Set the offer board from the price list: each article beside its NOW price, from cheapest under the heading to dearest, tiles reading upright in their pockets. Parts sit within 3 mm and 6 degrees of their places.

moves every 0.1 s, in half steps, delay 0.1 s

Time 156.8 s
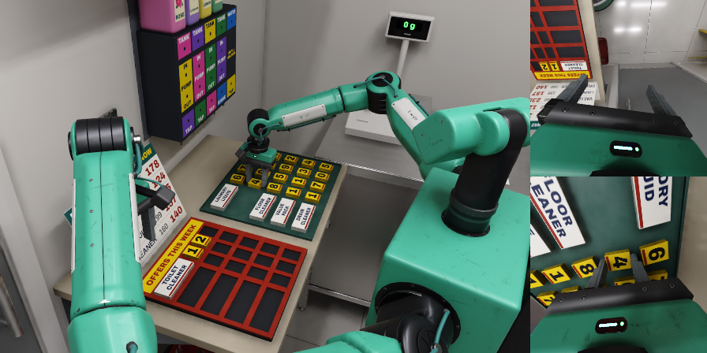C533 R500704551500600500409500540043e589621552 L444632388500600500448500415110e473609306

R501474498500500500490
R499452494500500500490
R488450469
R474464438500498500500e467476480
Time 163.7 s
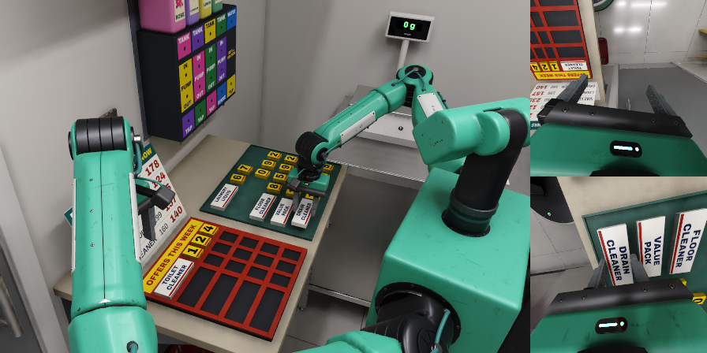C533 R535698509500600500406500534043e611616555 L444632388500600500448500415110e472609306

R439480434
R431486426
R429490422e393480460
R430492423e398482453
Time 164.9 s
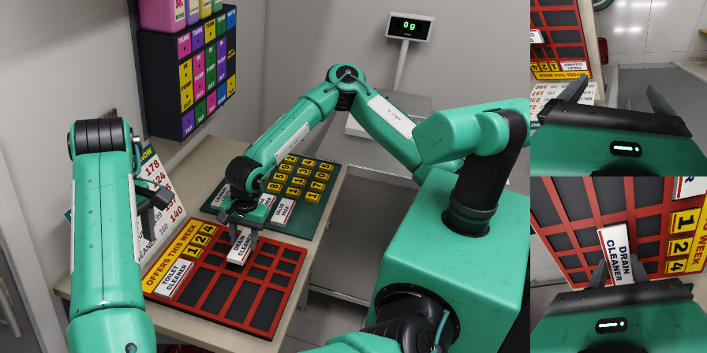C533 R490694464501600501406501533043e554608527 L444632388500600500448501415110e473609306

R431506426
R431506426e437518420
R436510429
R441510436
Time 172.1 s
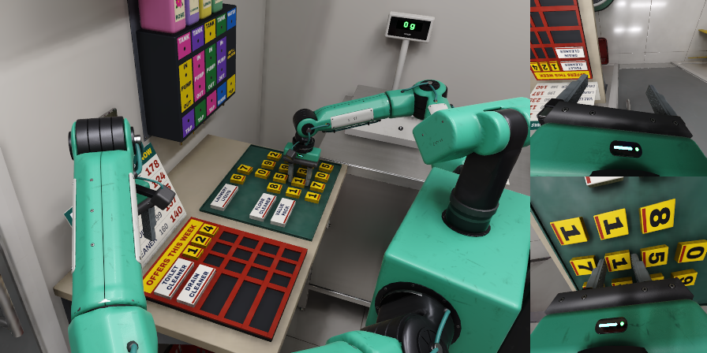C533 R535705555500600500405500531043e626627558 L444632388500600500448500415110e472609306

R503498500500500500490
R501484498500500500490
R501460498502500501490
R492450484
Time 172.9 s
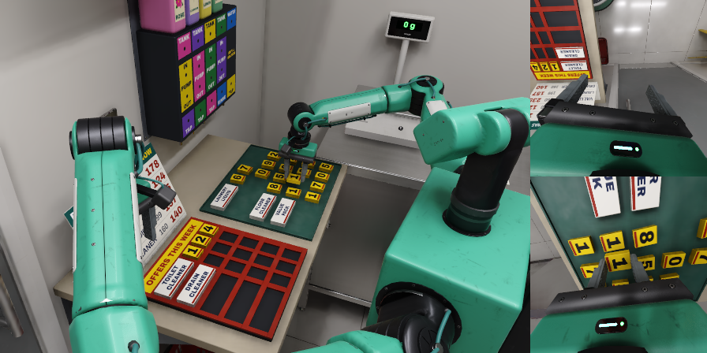C533 R529696545500600500405500531043e621624558 L444632388500600500448500415110e472609306

R445488406e418472486
R445490406
R444494408
R444496408
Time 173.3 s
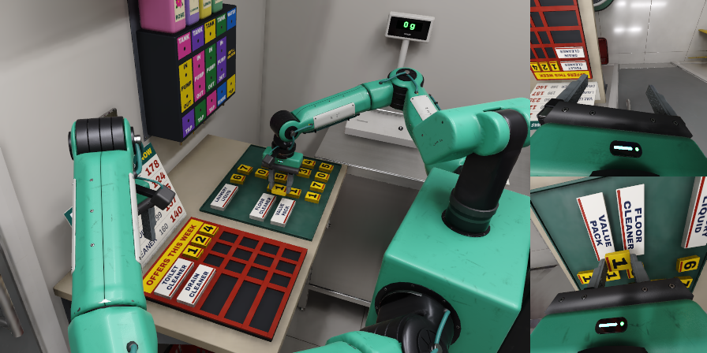C533 R516694526500600501405500532043e604618555 L444632388500600500448500415110e472609306

R444496408e410486470
R444498408499502502500e409486464
R444498408e410490460
R446500409e411494456
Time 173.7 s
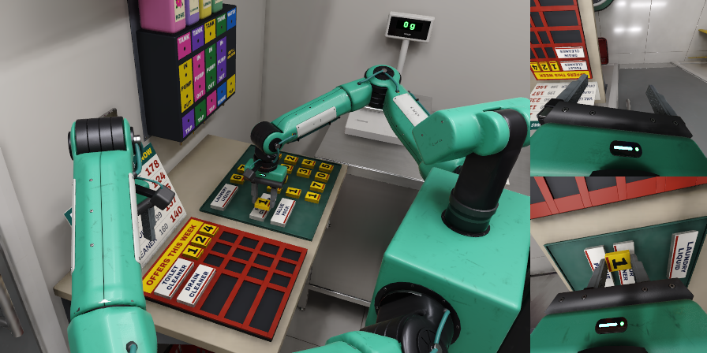C533 R504694507500600501406500533043e586615550 L444632388500600500448500415110e472609306

R446500409e412496451
R446500409e412500447
R446502409e414502441
R446504409
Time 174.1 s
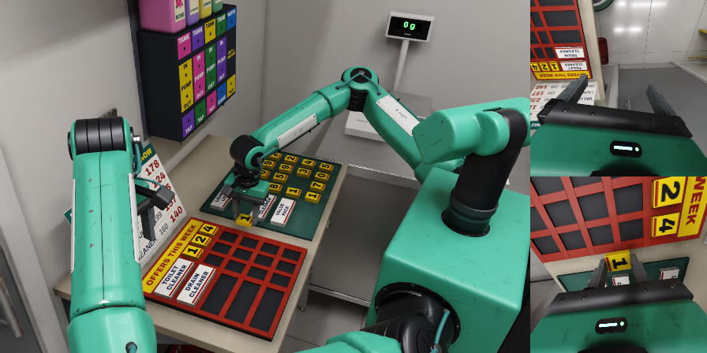C533 R491694489500600501406500533043e567614540 L444632388500600500448500415110e472609306

R446506409
R448506413499502502500
R451510418
R459510434
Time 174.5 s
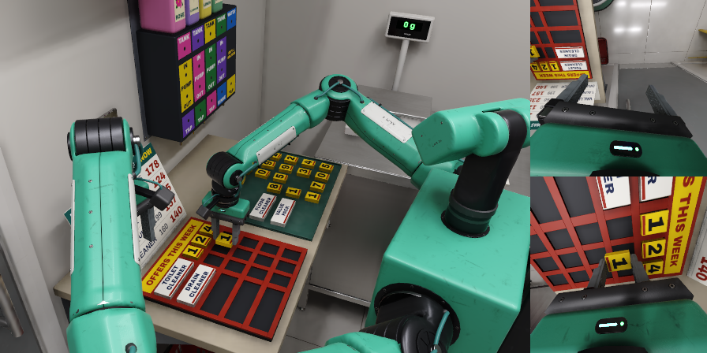C533 R479696470500600500406500534043e551615527 L444632388500600500448501415110e473609306

R472508454
R486506472
R496502489500500500500
hold
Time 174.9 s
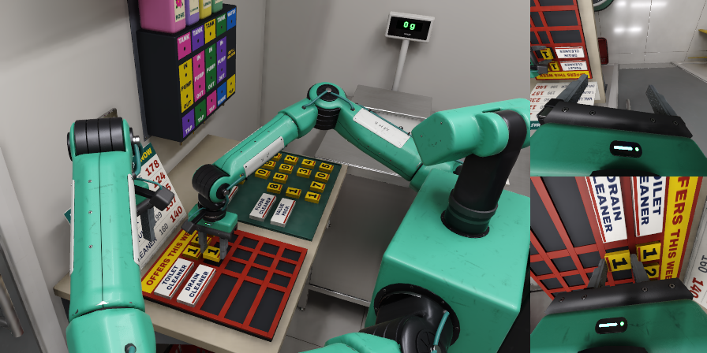C533 R473698461500600500406500534043e543618518 L444632388500600500448501415110e472609306

hold
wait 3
R505498504
hold
R503498502
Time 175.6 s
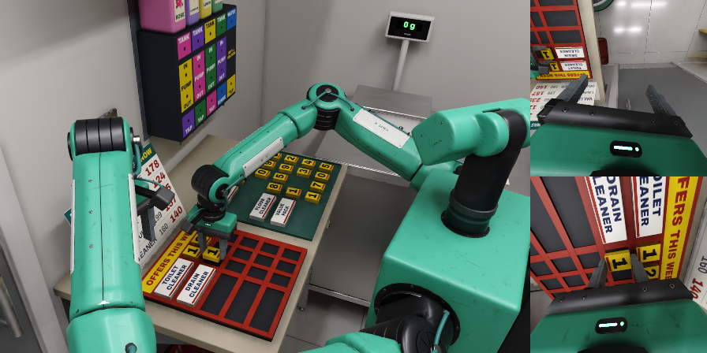C533 R473698461500600500406500534043e542618518 L444632388500600500448501415110e473609306

hold
hold
R503510500
R504522498e494510495
R506526499e494510495
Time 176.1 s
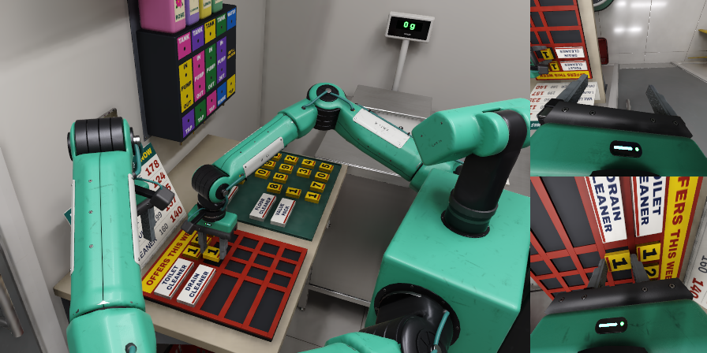C533 R473698461500600500406500534043e542618518 L444632388500600500448501415110e472609306

R504518501
hold
hold
hold
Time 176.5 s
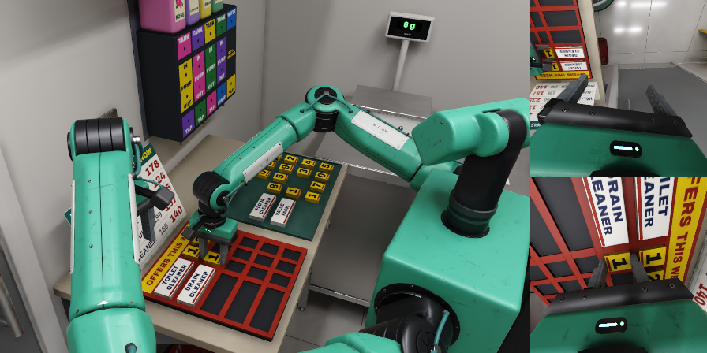C533 R473702461500600500406500534043e542620518 L444632388500600500448501415110e472609306

hold
R503500500500502500510
R503500500500502500506
R502500501500500500500
hold
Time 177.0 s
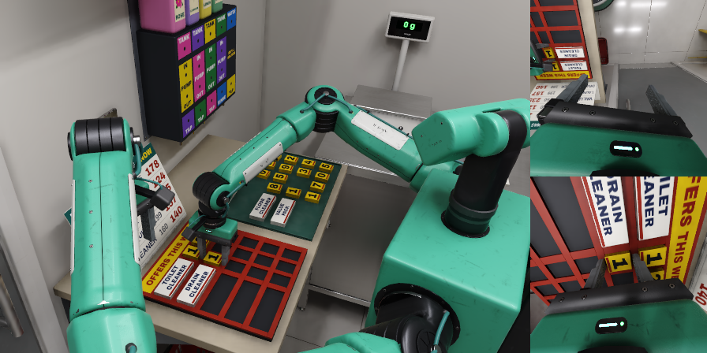C533 R473703461500600500406500535049e542620518 L444632388500600500448501415110e472609306

R504486501
R504464501
R512456517500500500504
R528468549
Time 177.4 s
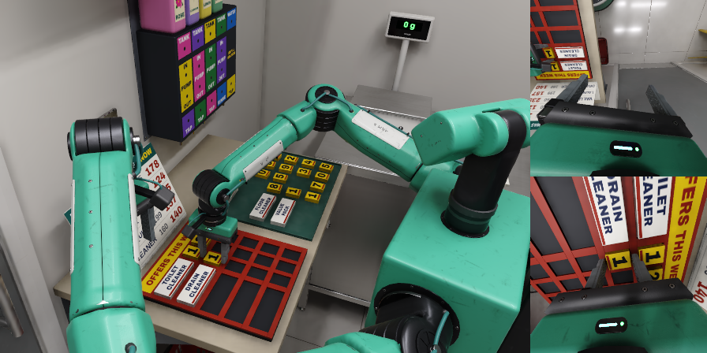C533 R473700461500600500406500534049e542618518 L444632388500600500448501415110e472609306

R544482578
R554488595
R558492599e573494570
R560494600500498500500e576494565
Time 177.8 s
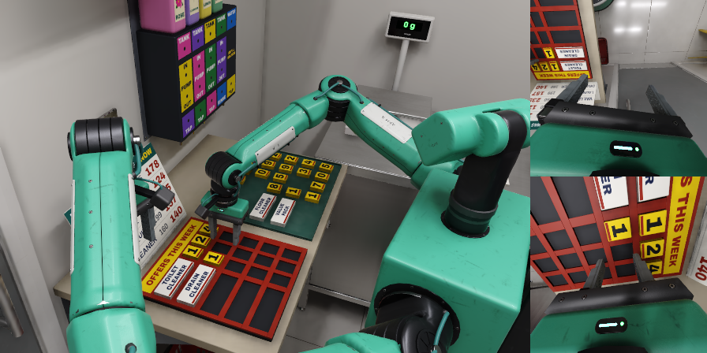C533 R481695475500600500406500534053e553616529 L444632388500600500448501415110e472609306

R558494599e579500562
R557494600e581506558
R557496600e582504551
R558498599
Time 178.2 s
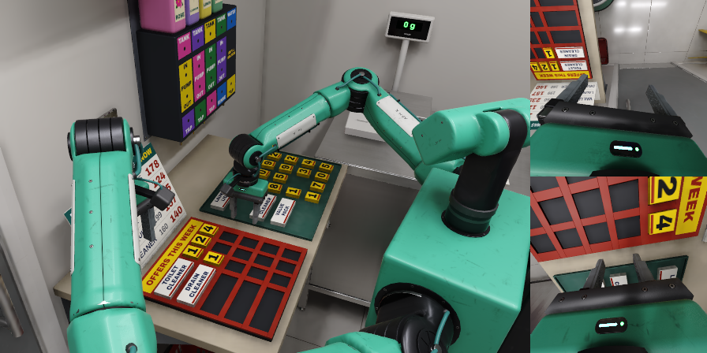C533 R493694495500600500406500534053e570615542 L444632388500600500448501415110e473609306

R558498599
R558498599
R557498600e583512532
R557500600500498500500e578512526
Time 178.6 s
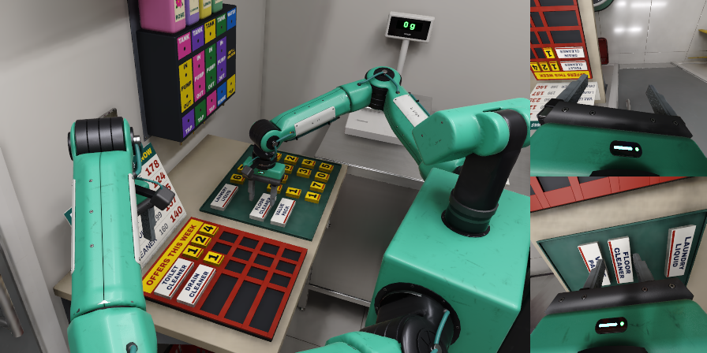C533 R506694516500600500406500534053e589617551 L444632388500600500448501415110e473609306

R557500600e580514523
R558500599
R557500598
R556502599503500500500
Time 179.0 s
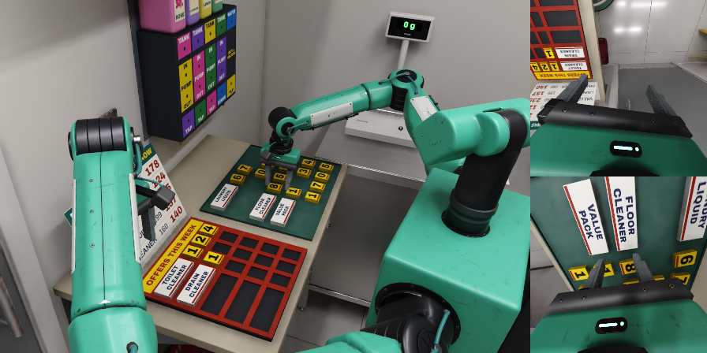C533 R518694537500600499405500533053e607620556 L444632388500600500448501415110e472610306

R556502599e564516508
R558504599e559514504
R557502598e553514502
R557506598
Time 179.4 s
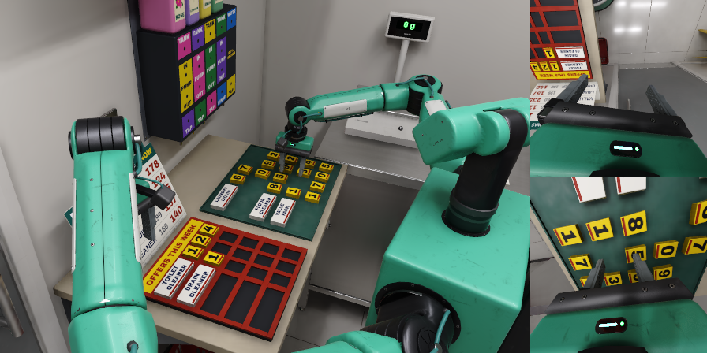C533 R530695557500600500405500533053e622624558 L444632388500600500448500415110e472609306

R554506595500498500500
R551508588
R543508572
R532506551
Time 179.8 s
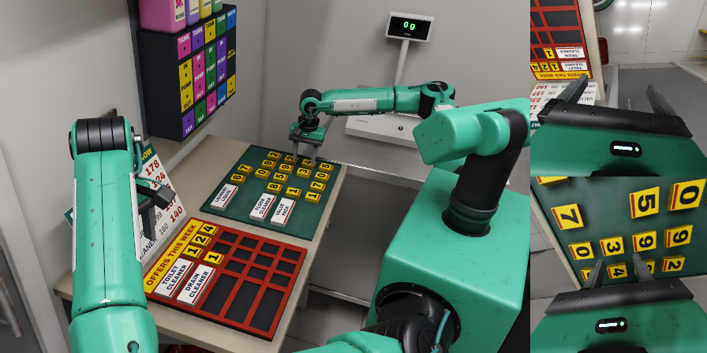C533 R542697577500600499405500532053e632628558 L444632388500600500448500415110e472609306

R520504530
R509500512
R502498501
hold
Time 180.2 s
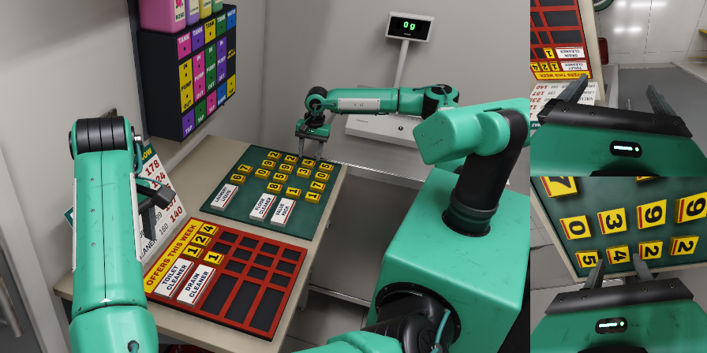C533 R547698585500600499405500532053e635630558 L444632388500600500448500415110e472609306

hold
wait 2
R499498494
hold
hold
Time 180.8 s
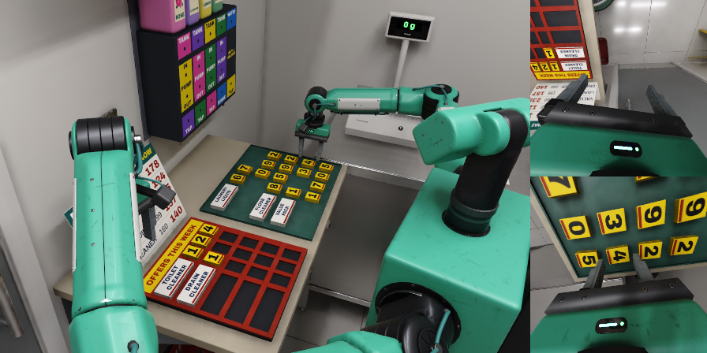C533 R546698585500600500405500532053e634630558 L444632388500600500448500415110e472609306

hold
R503514500e492498501
R504530498e492500501
R504530498
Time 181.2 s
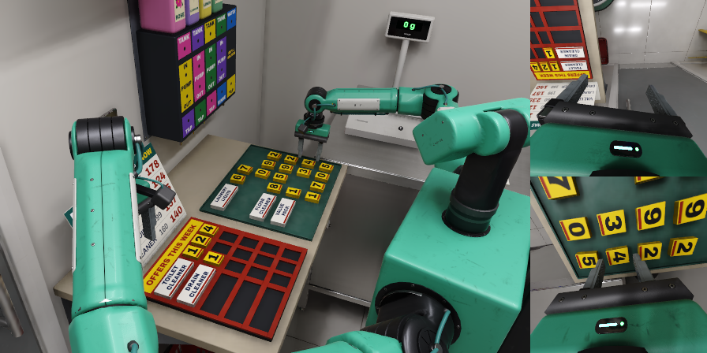C533 R546699584500600500405500532053e634630558 L444632388500600500448500415110e472609306

R501520498
R501508498
hold
hold
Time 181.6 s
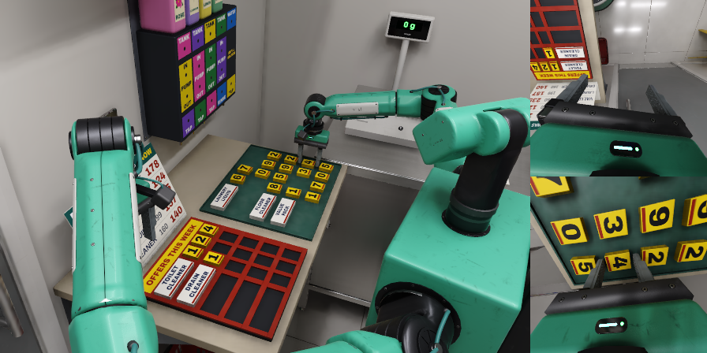C533 R546705584500600500405500532053e633631558 L444632388500600500448500415110e472609306

R501498498500500500460
R501498498500500500460
R501498498500500500460
R501498498502500501490
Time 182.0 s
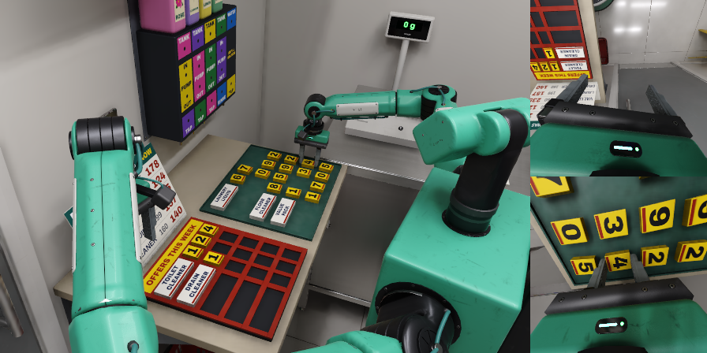C533 R546704584500600500405500532043e633631558 L444632388500600500448500415110e472609306

R501494498502500501490
R503474500500500500490
R499452494
R482454467
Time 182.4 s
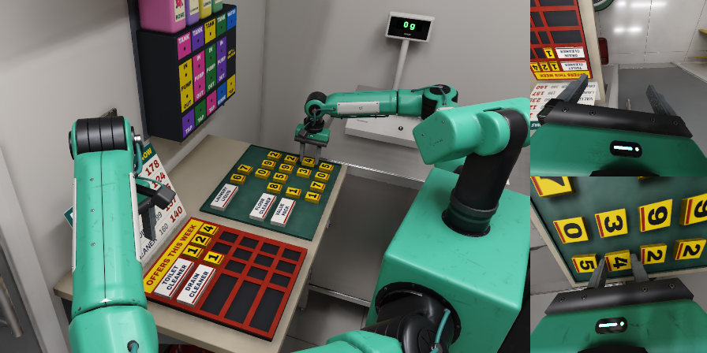C533 R546701584500600500405500532043e634630558 L444632388500600500448500415110e472609306

R464468435
R450480413e459482502
R446486402e450476500
R446490399e446478499
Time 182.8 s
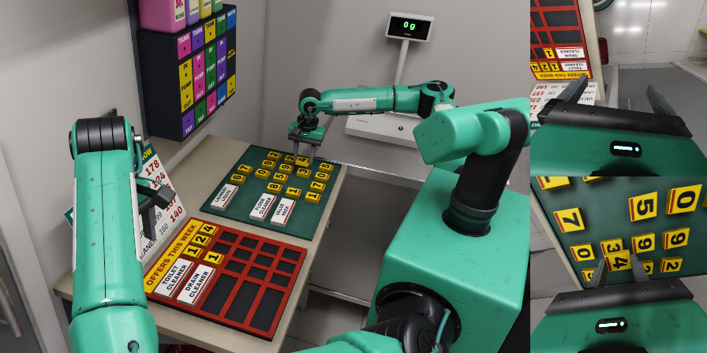C533 R538695571500600500405500532043e630627558 L444632388500600500448500415110e472609306

R446492399e437480498
R443492400499502502500e431480496
R443494400e428480493
R444496401
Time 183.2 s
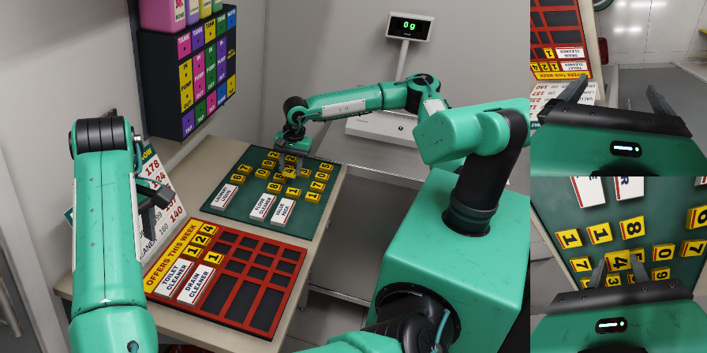C533 R525694551500600500405500533043e618623557 L444632388500600500448500415110e472609306

R446496399
R446498399
R443498400e408482476
R443498400e409482472
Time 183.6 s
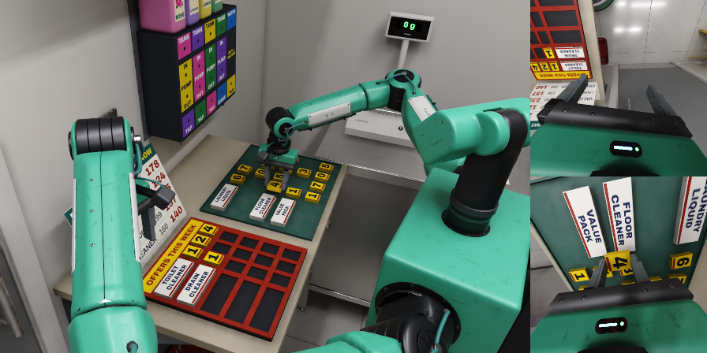C533 R513694530500600500406500533043e603619555 L444632388500600500448500415110e472609306

R444500401500502500500e410484467
R446502402
R444502401
R446502402
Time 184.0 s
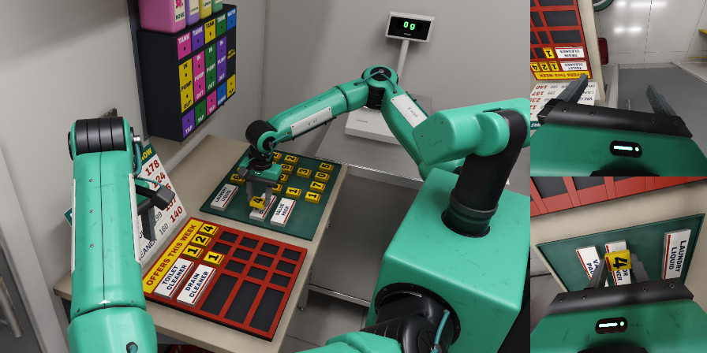C533 R500694510500600501406500534043e584616549 L444632388500600500448500415110e472609306

R446502402e411496448
R446504402e412500444
R446506402e416502439
R448510406499502502500e421508438
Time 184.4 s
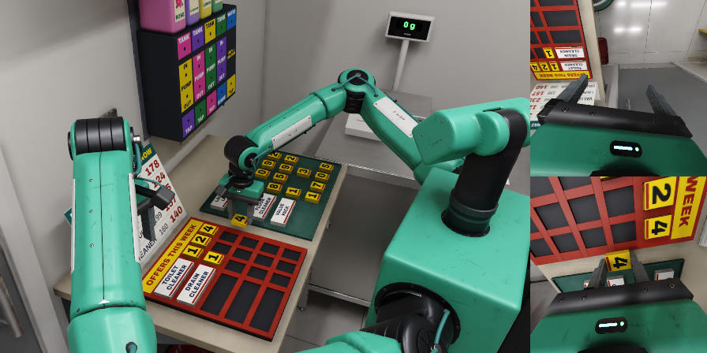C533 R488695489501600501406500534043e565615539 L444632388500600500448500415110e473609306

R454510418e430514443
R466508439e450514457
R478506459e466512469
R490504480e482504481
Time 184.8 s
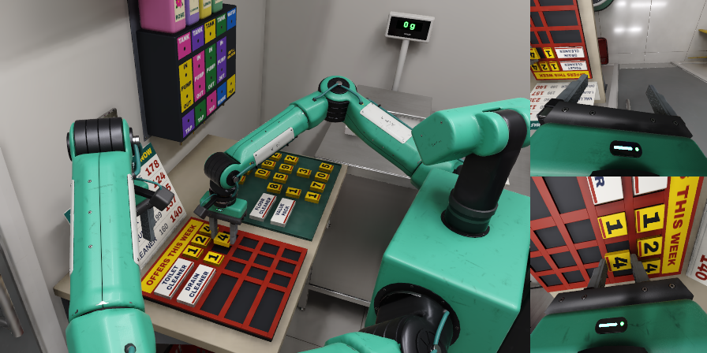C533 R478697474500600501406500534043e551617527 L444632388500600500448501415110e473609306

Re492502491
hold
hold
hold
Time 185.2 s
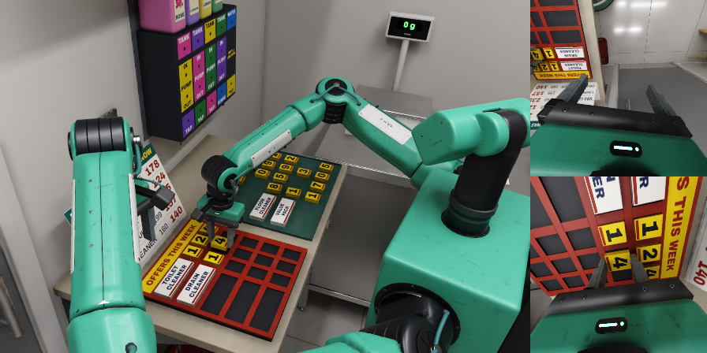C533 R477698472500600501406500534043e549617525 L444632388500600500448501415110e472609306

hold
R505498504
hold
hold
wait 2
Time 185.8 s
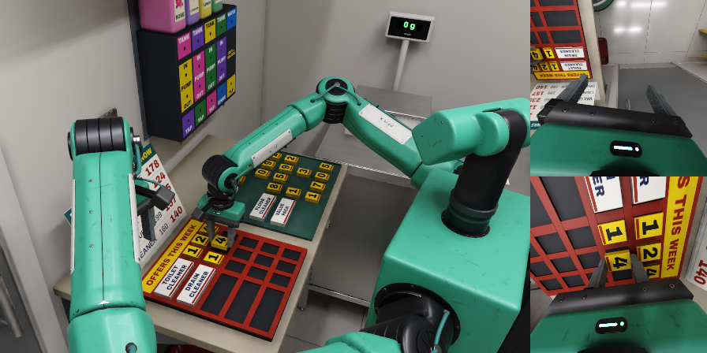C533 R477698473500600501406500534043e549617526 L444632388500600500448501415110e473609306

R503510500
R504520501
R504522501
R503516500
R503508500
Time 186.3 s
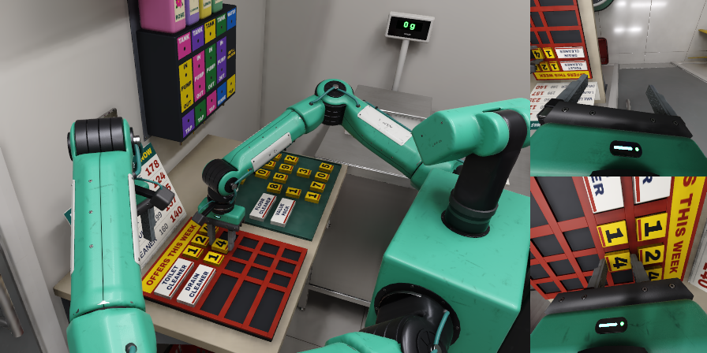C533 R478701473500600501406500535043e549618526 L444632388500600500448501415110e473609306

hold
hold
R503502502500500500510
R503502502500500500506
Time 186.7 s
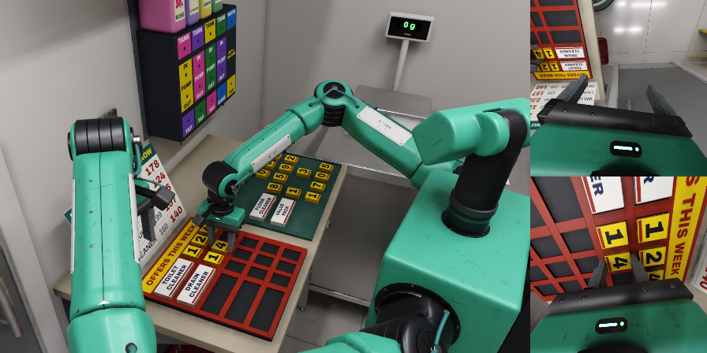C533 R478702472500600501406500534046e548619526 L444632388500600500448501415110e472609306

R502496501
R503474500
R505454506
R512458537500500500510
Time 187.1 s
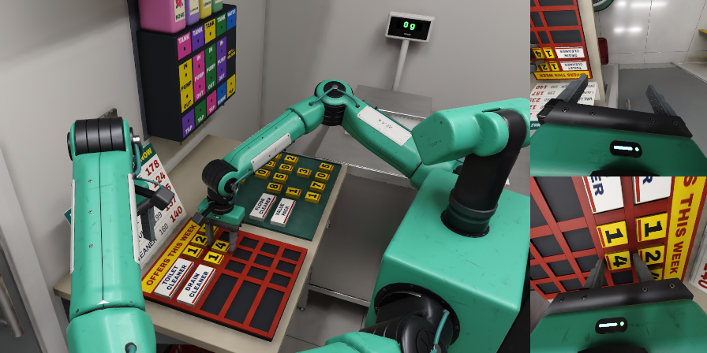C533 R478700473500600501406500534049e549618526 L444632388500600500448501415110e472609306

R522474571500500500504
R531486598
R533490610e562500554
R533492612e564502551
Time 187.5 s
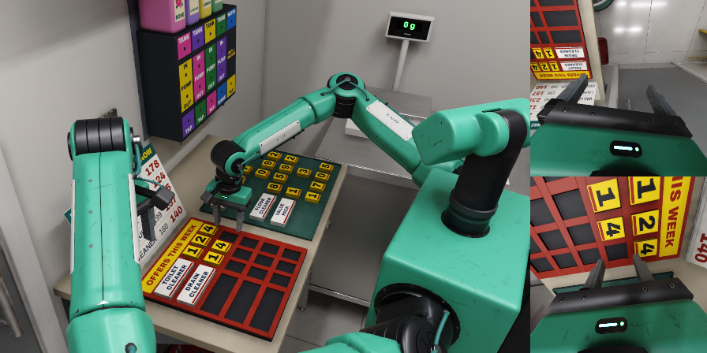C533 R482695488500600500406500535053e557616533 L444632388500600500448501415110e472609306

R533494612500502500500e562506547
R533498612e562512544
R533498612e558512539
R533500612e556516535
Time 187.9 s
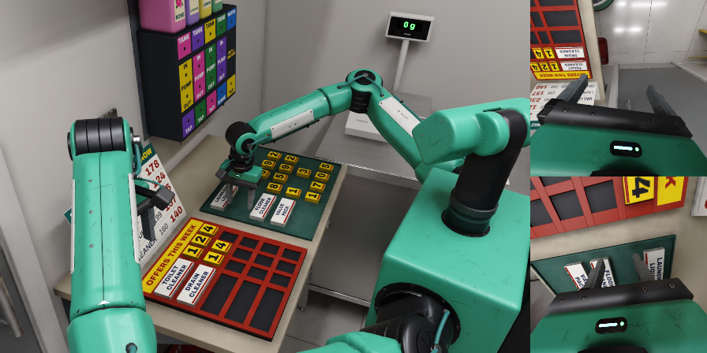C533 R489694511500600500406500535053e572617543 L444632388500600500448501415110e473609306

R532500614e554516531
R533502612500502500500e551514526
R533502612
R533504612
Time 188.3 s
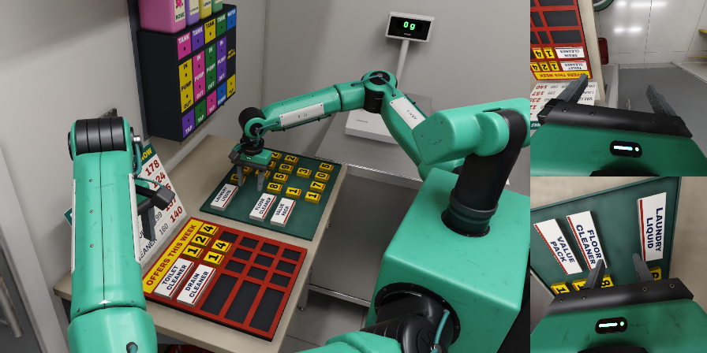C533 R496695535500600500407500536053e585619550 L444632388500600500448501415110e473609306

R533506610
R531508606
R528510593e518512509
R522510571503502500500
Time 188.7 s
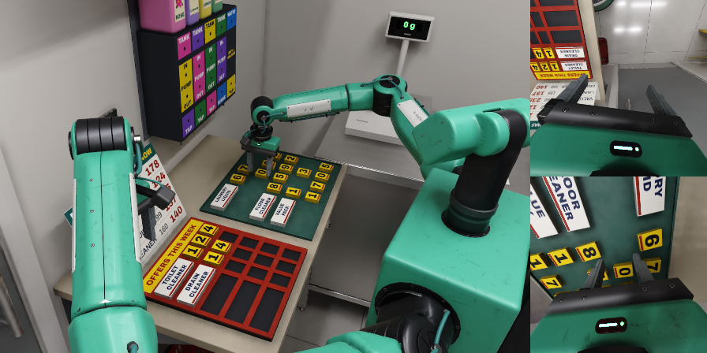C533 R503696558500600499407500536053e594624554 L444632388500600500448500415110e473609306

R515508546
R508504523
hold
hold
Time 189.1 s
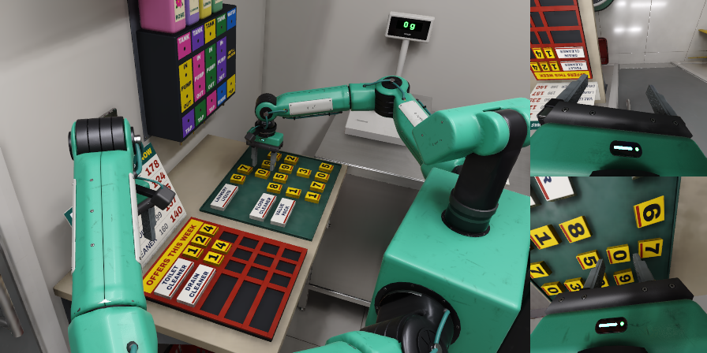C533 R506698566500600500407500537053e596625555 L444632388500600500448500415110e473609306

hold
hold
hold
R502498497
R501498496
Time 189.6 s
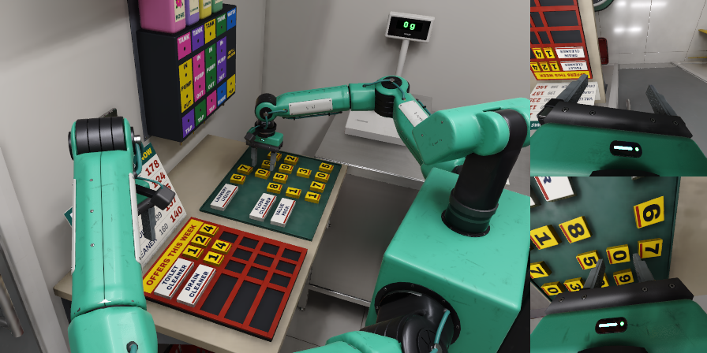C533 R506698566500600501407500537053e596625555 L444632388500600500448500415110e472609306

hold
hold
hold
R503516500
R502530501
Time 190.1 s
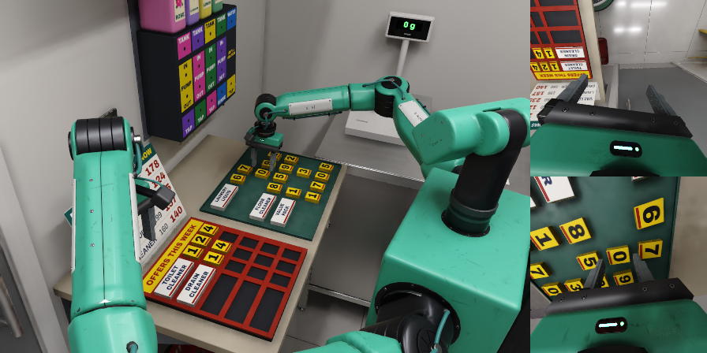C533 R505698566500600501407500537053e596625555 L444632388500600500448500415110e472609306

R502530501
R503518500
R504510498
hold
